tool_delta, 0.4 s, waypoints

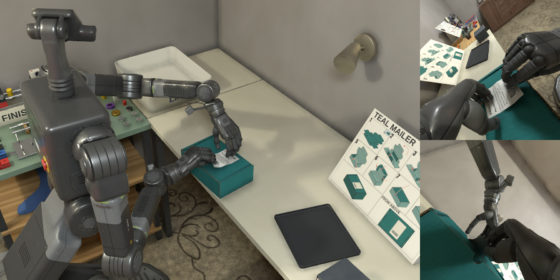R -23 1044 1274, 79 48 37, 33 -85 41, 0, tips 15 43 124, 21 54 125, 4 53 125, -12 48 121, -28 51 109. L 25 1052 1336, -3 100 4, -65 -5 76, 40, tips 15 -19 124, 21 -74 125, 4 -74 125, -12 -75 122, -28 -77 109. Base. Camera 1894, -1 60 80, 100 2 0

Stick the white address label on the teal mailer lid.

R501501500500500500500t500510497i500494498m500496498r500500500l500500500 L500500500500500500501t500500500i500500500m500500500r500500500l500500500 B500500500
